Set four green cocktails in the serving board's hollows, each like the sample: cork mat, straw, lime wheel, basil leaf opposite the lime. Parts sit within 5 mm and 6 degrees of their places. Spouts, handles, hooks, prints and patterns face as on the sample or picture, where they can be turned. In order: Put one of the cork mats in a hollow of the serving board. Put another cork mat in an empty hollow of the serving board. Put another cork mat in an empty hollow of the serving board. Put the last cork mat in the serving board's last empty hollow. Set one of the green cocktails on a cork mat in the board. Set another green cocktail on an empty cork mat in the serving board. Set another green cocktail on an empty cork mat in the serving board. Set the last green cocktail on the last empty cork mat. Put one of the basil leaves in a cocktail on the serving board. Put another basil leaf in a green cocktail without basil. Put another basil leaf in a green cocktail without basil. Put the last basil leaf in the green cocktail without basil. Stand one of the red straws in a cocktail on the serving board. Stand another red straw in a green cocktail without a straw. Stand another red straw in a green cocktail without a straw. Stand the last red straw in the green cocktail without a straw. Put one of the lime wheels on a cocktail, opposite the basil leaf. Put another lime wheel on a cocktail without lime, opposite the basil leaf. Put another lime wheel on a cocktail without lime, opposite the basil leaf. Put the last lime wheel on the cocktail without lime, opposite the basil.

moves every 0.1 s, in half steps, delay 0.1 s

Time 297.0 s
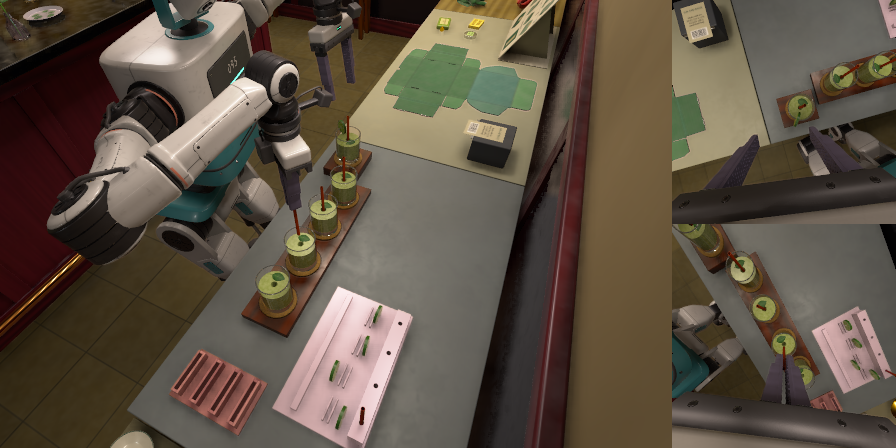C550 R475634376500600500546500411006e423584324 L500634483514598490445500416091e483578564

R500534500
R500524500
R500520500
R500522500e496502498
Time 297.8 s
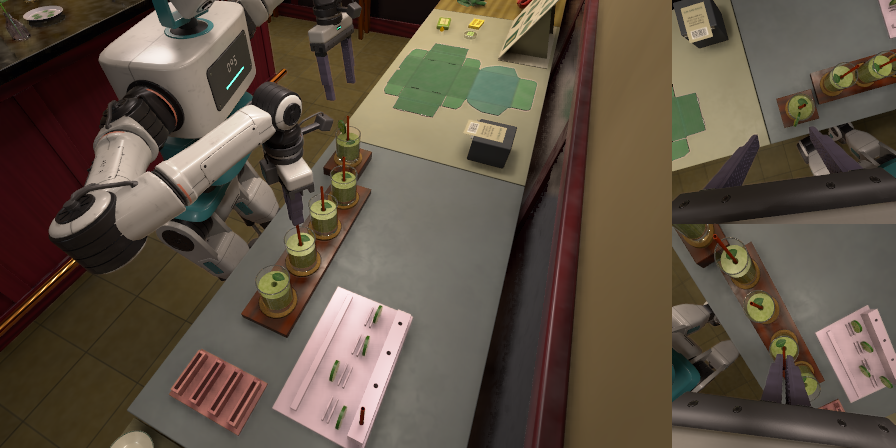C550 R475645376500600500546500411006e422587323 L500634484514598490445500416091e484577564

hold
hold
R500518500
R500532500
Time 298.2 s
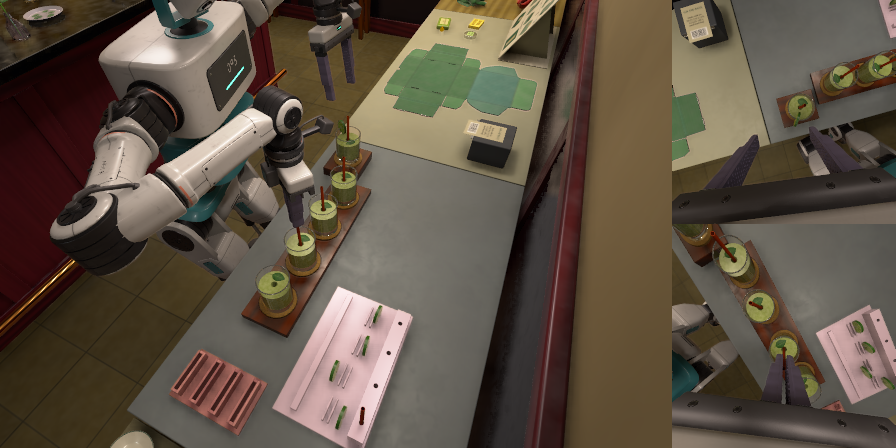C550 R475646376500600500546500411006e422588323 L500634484514598490445500416091e484578564

R500534500
R500530500500500500512
R498518499
R498508499
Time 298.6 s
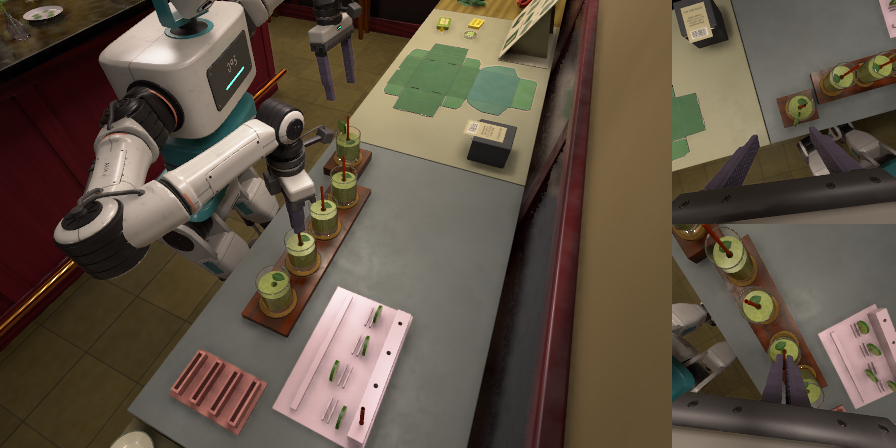C550 R475652376500600500546500411006e422590323 L500634484514598490445500416091e483578564

hold
hold
hold
R500496500
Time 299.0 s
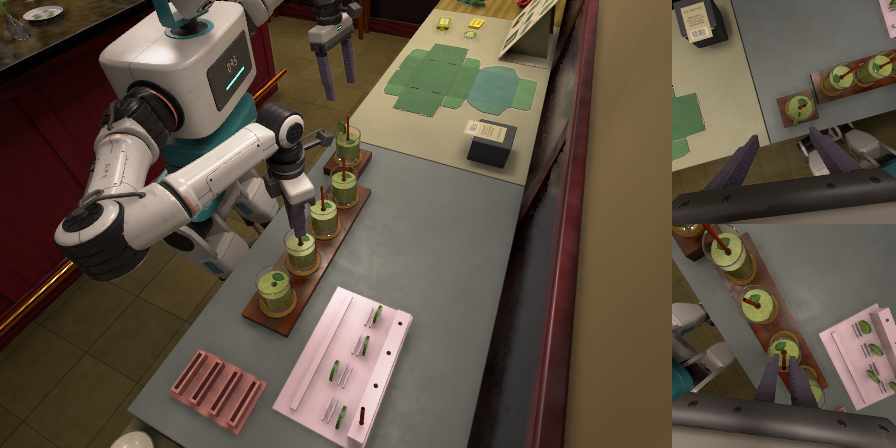C550 R475653376500600500546500411018e422590322 L500634483514598490445500416091e483578564

R500476500
R502454501
R502444501
R500448500
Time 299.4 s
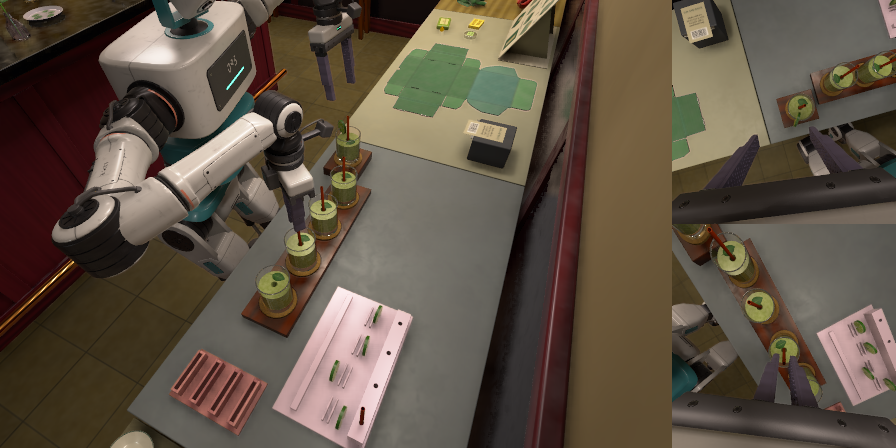C550 R475648376500600500546500411018e422589323 L500634483514598490445500416091e484578564

R500468500
R500490500
hold
R500500500500500500482
hold
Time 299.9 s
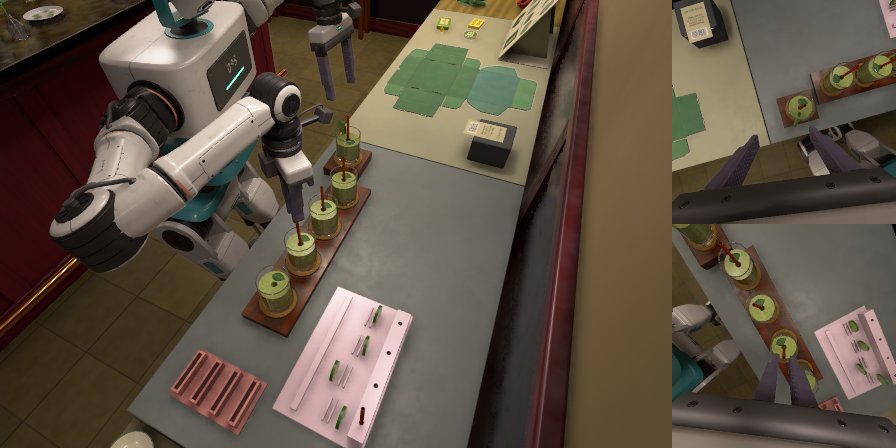C550 R475641376500600500546500411018e423586323 L500634483514598490445500416091e484578564

hold
hold
hold
hold
R500502500
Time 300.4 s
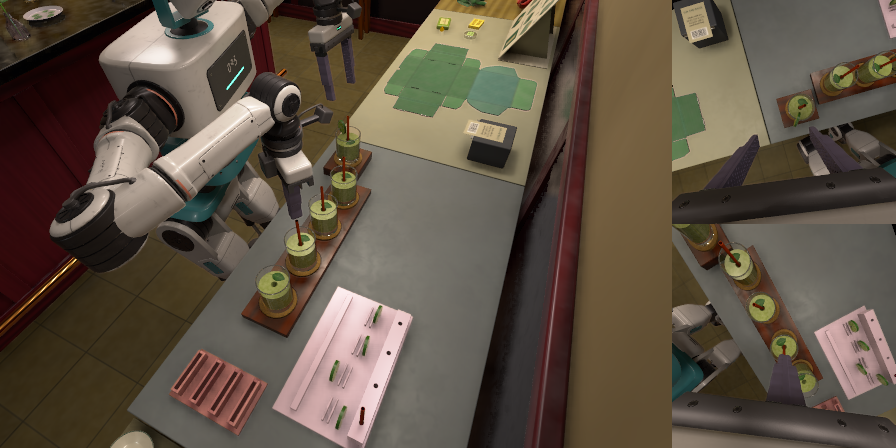C550 R475641376500600500546500411000e423586323 L500634483514598490445500416091e484578564

R500516500
R500528500
R500528500
R500522500
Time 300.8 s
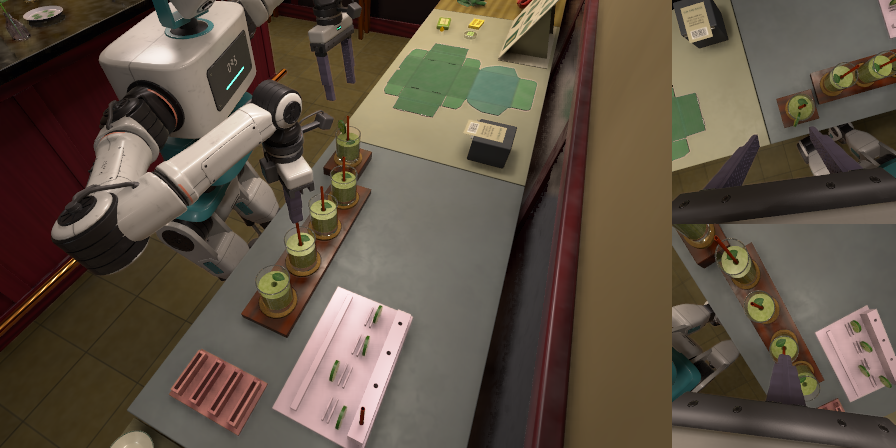C550 R475645376500600500546500411000e423588323 L500634483514598490445500416091e483578564

R501514498
R499508497
R501496494
R505486485499498502500
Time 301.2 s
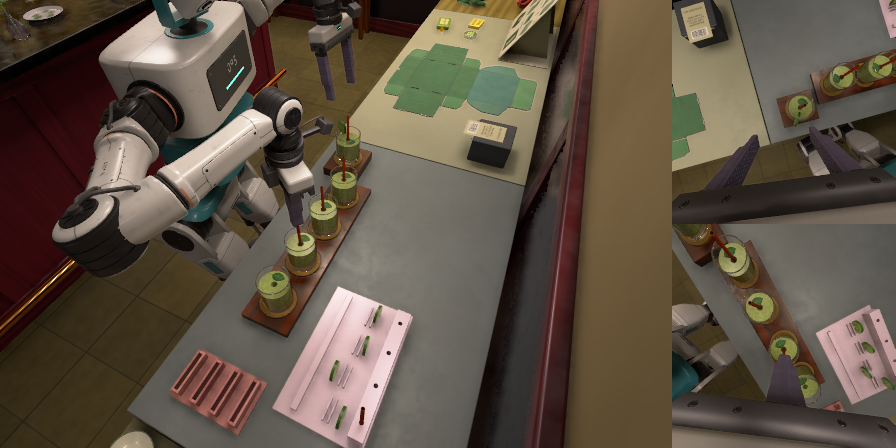C550 R475647376500600500546500411000e422589323 L500634484514598490445500416091e483577564

R513476462497492503500
R521476439493486506518e494490499
R529484416492482507500
R533492401492478507500
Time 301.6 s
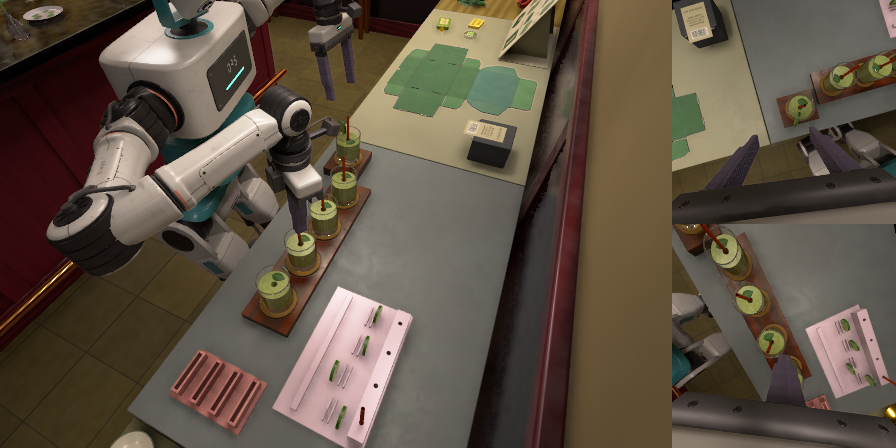C550 R478642366497600497552499415000e421588323 L500634484514598490445500416091e483578564

R534496395490476507500
R536496396490476508500
R537498398490476508500
R536500396490476507500
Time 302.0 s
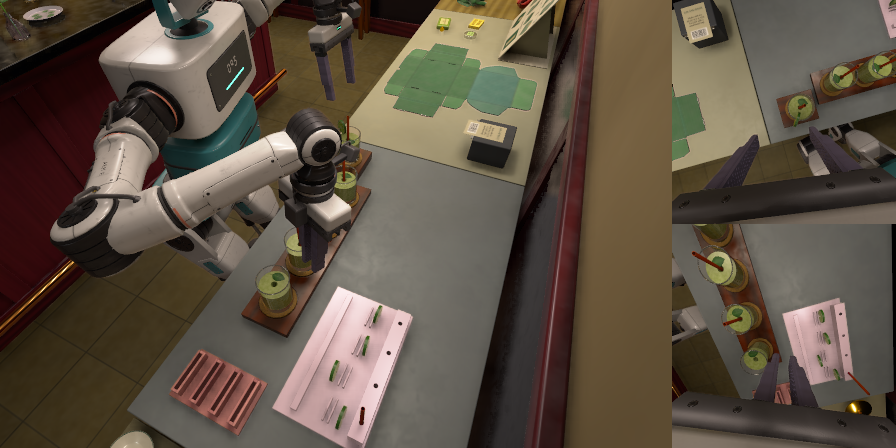C550 R485641346493599491565498424018e422588323 L500634483514598490445500416091e483578564

R536506396489478506500e521494507
R536512396488478508500e526494510
R538514396489476506500e526498510
R538518396489476506500e532498512
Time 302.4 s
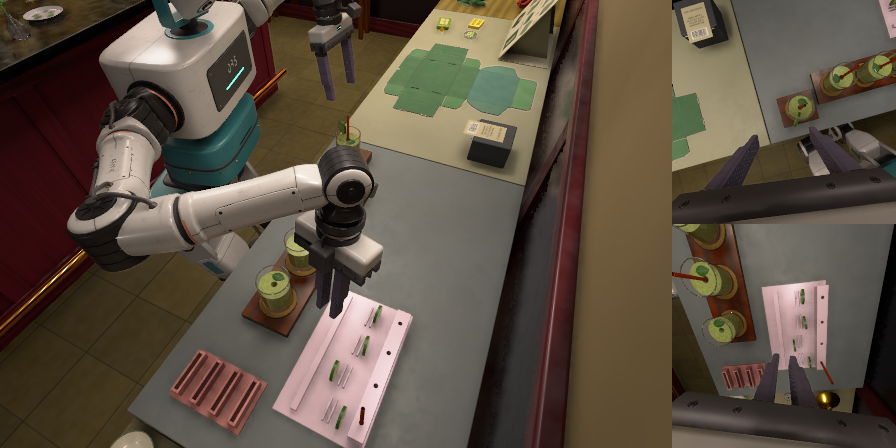C550 R493643321488598482578498438018e427588324 L500634484514598490445500416091e483578564

R538520396489476506500e537500515
R540518397489476506500
R536518404490478507500
R530518415490480507500
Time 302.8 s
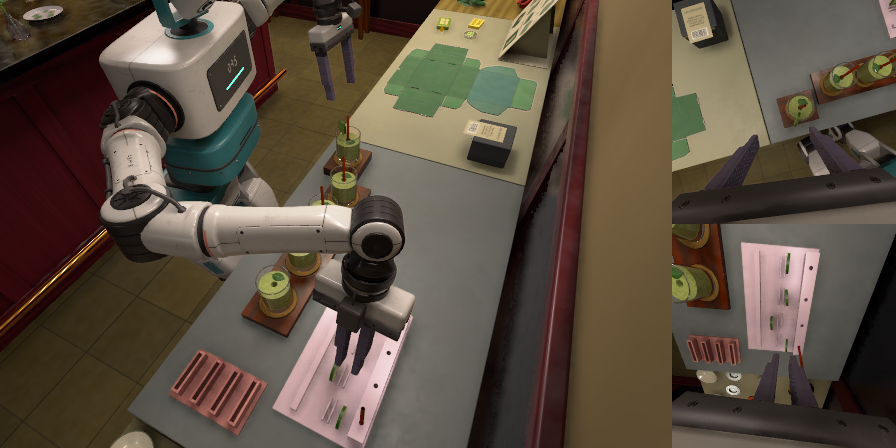C550 R501646298487596474588499452018e435588328 L500634483515598490445500416091e483578564

R522518436492486503500
R514516458494490499500
R506512476
R502508490
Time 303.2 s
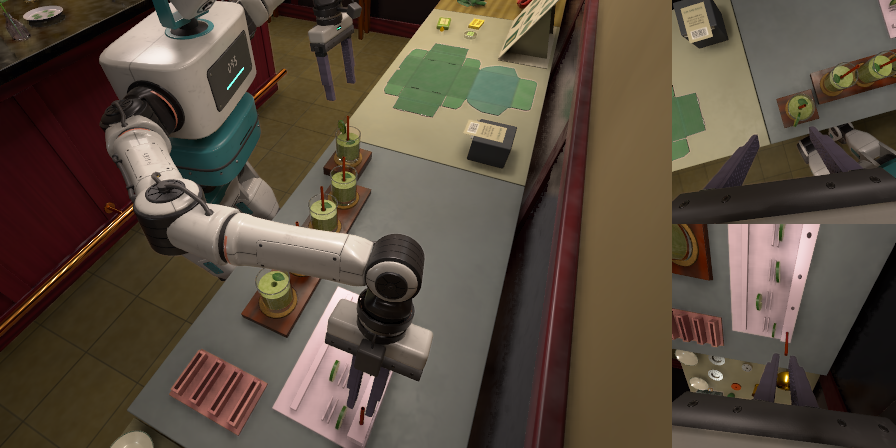C550 R505650286487594469592500461018e443590332 L500634483514598490445500416091e484578564

R502504496
hold
hold
R502510501
R504522502
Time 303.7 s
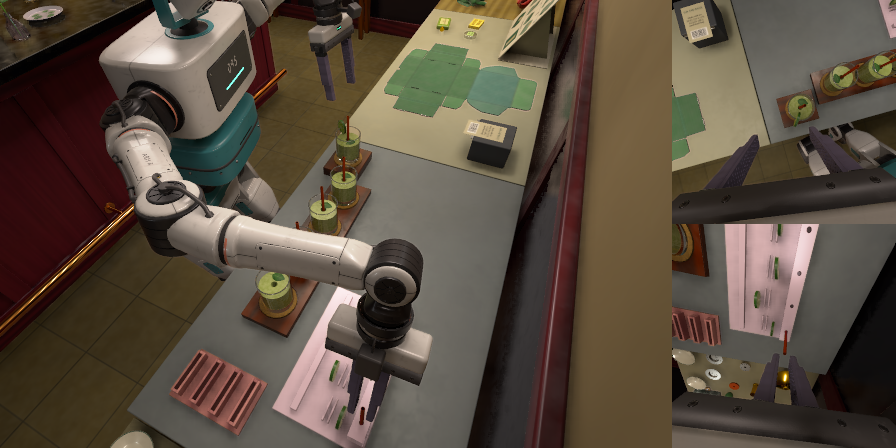C550 R505651285487594468592499461018e443590332 L500634483514598490445500416091e483578564

R504536502
R502544501
R500538500
R500526500
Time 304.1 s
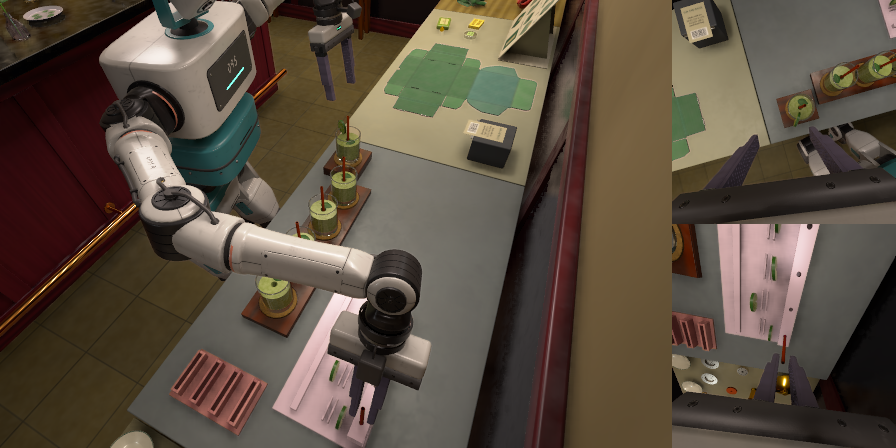C550 R505658285487594468592499461018e443593331 L500634483514598490445500416091e483578564

R500512500
hold
hold
R499500502499500502489
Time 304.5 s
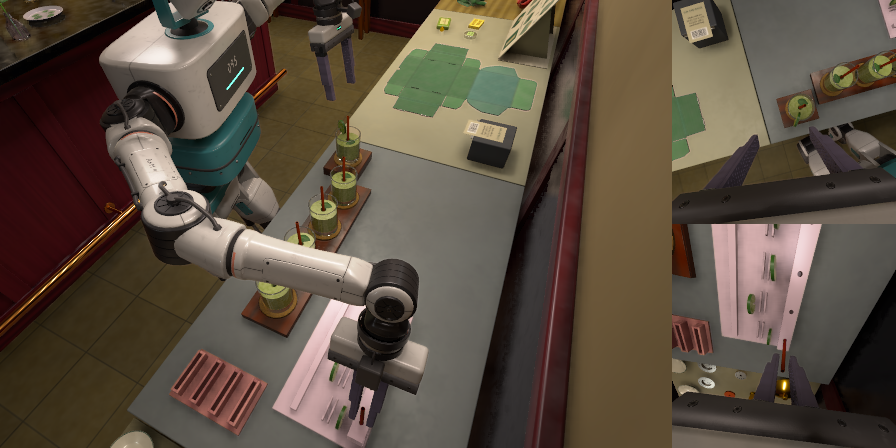C550 R505661285487594468592499461018e443595331 L500634483514598490445500416091e483578564

hold
R502500501
hold
R500498500
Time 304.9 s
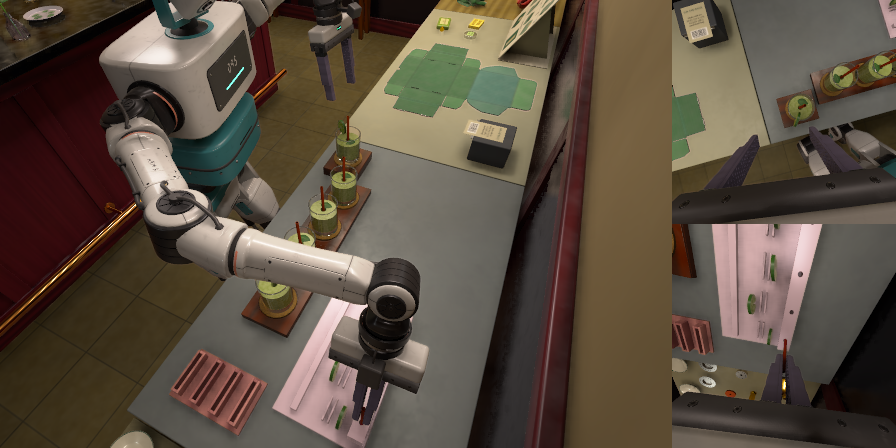C550 R505661286486594468592500461006e443595331 L500634483514598490445500416091e483578564

R500484500
R500464500
R500438500
R499418502
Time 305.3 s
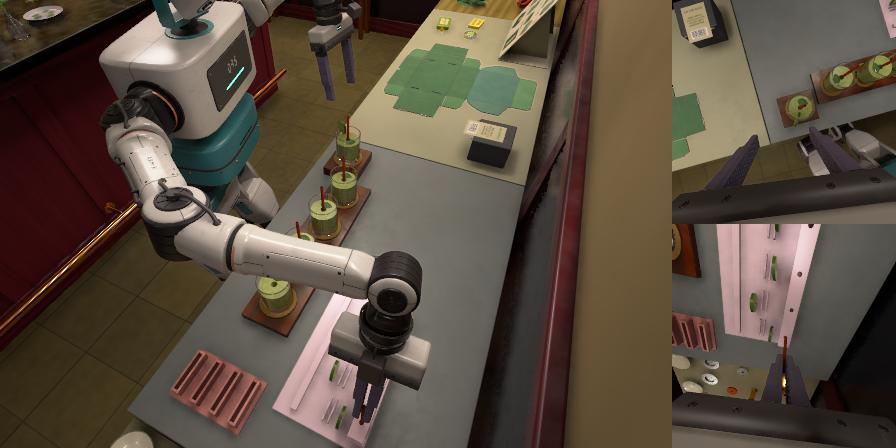C550 R505656286487594468592500461006e443593332 L500634483514598490445500416091e483578564

R492412512500504500500
R483420528500506500500
R467438549500512500500
R454454567502516501500
